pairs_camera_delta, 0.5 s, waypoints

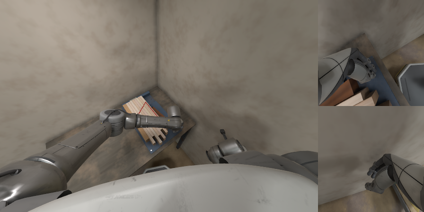R 423 272 637, 2 49 87, 100 4 -4, 23, tips 15 31 134, 25 70 135, 7 70 135, -11 71 131. L 121 190 814, -29 78 55, -73 19 -66, 0, tips 18 -45 134, 25 -55 135, 6 -54 135, -11 -55 131. Base. Head -10 54. Camera 804, 0 -58 -81

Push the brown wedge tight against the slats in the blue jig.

R: thumb thumb_x=+1 thumb_y=+0 thumb_z=+0 index index_x=+0 index_y=+1 index_z=+1 | L: position x=-25 y=-26 z=+20 thumb thumb_x=+0 thumb_y=-2 thumb_z=-1 index index_x=+0 index_y=+3 index_z=-1 middle middle_x=+0 middle_y=+1 middle_z=+0 ring ring_x=+0 ring_y=+0 ring_z=+0 | base forward=+0 left=+0 turn_left=+0.0
